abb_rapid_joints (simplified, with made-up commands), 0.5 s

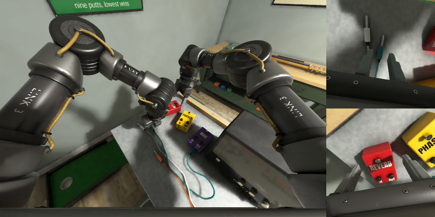R joints 103 2 -125 51 -63 41 33, 653 -98 84, -8 19 -98, -93 -38 1, 90. L joints 111 -5 -119 110 -72 -1 56, 481 65 61, 28 20 -94, 58 -82 -1, 32. Torso joints 674. Base. Camera 130 0 550, 69 0 -72, 0 -100 0
T_ROB_R: MoveAbsJ [102.8,1.9,-124.7,51.4,-63.0,41.3,33.1], v10, fine, tool0;
T_ROB_R: g_MoveTo 89.7;
T_ROB_L: MoveAbsJ [110.6,-4.7,-118.9,109.9,-71.8,-1.1,56.1], v10, fine, tool0;
T_ROB_L: g_MoveTo 31.7;
Set_torso [673.5];
Set_base [0.0,0.0,0.0];

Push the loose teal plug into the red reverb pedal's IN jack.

T_ROB_R: MoveAbsJ [97.1,-0.1,-126.4,47.6,-59.3,39.8,30.8], v150, fine, tool0;
T_ROB_R: g_MoveTo 89.3;
T_ROB_L: MoveAbsJ [105.6,-6.4,-121.5,107.3,-71.0,-5.0,57.1], v100, fine, tool0;
Set_base [0.2,0.0,0.0];
